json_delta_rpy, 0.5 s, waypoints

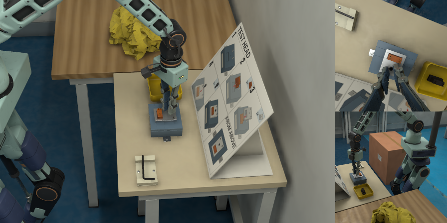R 532 171 876, 0 0 -100, -75 66 0, 14. Base. Camera 663 -1117 2082, -8 72 -69, 99 13 3

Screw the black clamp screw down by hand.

{"arm": {"position": {"x": -0.1, "y": -0.1, "z": -0.9}, "rotation": {"roll": 0.1, "pitch": 0.1, "yaw": 68.2}}, "base": {"forward": -0.2, "left": -0.2, "turn_left": 0.0}}
